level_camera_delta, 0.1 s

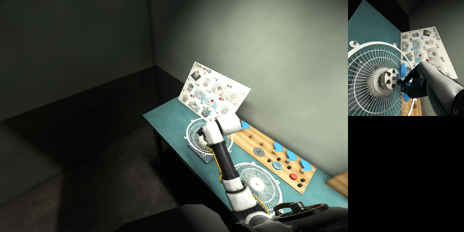R 217 577 445, 27 96 6, -16 -2 99, 0, tips 15 39 124, 17 54 126, 6 44 67, -10 41 60, -21 38 55. Base. Head -15 46. Camera 708, 0 72 69, 100 0 0

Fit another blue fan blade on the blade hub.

R501500500t501506498i501494498m500500500r500500500l501500500 B500500500 E500500
